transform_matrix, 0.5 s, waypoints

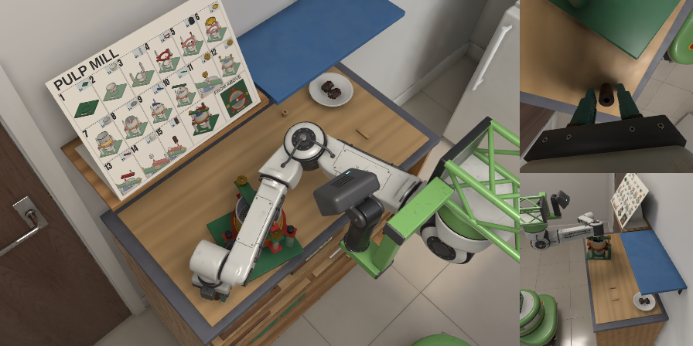R 669 398 38, 0 0 -100, -87 -49 0, 39. Base. Camera 259 621 1359, 39 -36 -85, -67 -74 0
matrix: 0.488 -0.873 0.000 0.669 -0.873 -0.488 0.002 0.398 -0.001 -0.001 -1.000 0.038; gripper: 0.039
base: 0.000 0.000 0.000

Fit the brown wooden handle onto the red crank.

matrix: 0.487 -0.873 -0.003 0.669 -0.873 -0.487 0.004 0.398 -0.005 0.001 -1.000 0.038; gripper: 0.000
